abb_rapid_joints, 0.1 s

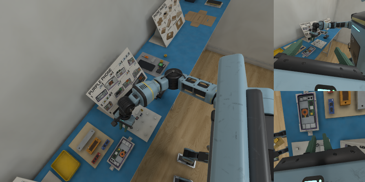R joints 92 29 -73 88 -98 73 -28, 559 -70 934, 10 41 -91, 99 -13 5, 23. L joints 26 47 40 123 -50 86 -42, 341 329 1188, 29 -94 -16, -95 -26 -15, 110. Torso joints 451. Base. Camera 337 77 1760, 24 -44 -87, -95 -31 -10
T_ROB_R: MoveAbsJ [92.2,29.3,-72.9,88.1,-98.2,73.4,-28.5], vmax, fine, tool0;
T_ROB_R: g_MoveTo 22.8;
T_ROB_L: MoveAbsJ [26.3,47.3,40.0,122.8,-50.5,86.2,-41.9], vmax, fine, tool0;
T_ROB_L: g_MoveTo 110.0;
Set_torso [450.5];
Set_base [0.0,0.0,0.0];

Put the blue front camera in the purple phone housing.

T_ROB_R: MoveAbsJ [91.8,34.8,-72.2,88.1,-94.5,76.5,-36.1], vmax, fine, tool0;
Set_base [-0.3,-0.1,0.0];
